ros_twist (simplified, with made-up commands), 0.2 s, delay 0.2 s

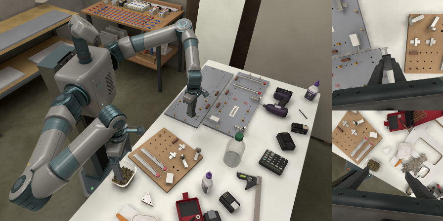R 425 -399 1165, 0 0 -100, 18 -98 0, 122. L 581 137 966, 0 0 -100, -31 -95 0, 27. Base. Camera 750 -828 1971, -23 67 -71, 95 30 -2

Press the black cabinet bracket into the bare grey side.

right_twist: {linear: {x: 0.000, y: 0.000, z: 0.000}, angular: {x: 0.00, y: 0.00, z: 0.00}}
right_gripper: {position: 0.122}
left_twist: {linear: {x: 0.004, y: 0.119, z: -0.187}, angular: {x: -0.01, y: 0.00, z: 0.10}}
left_gripper: {position: 0.000}
cmd_vel: {linear: {x: 0.000, y: 0.000}, angular: {z: 0.00}}
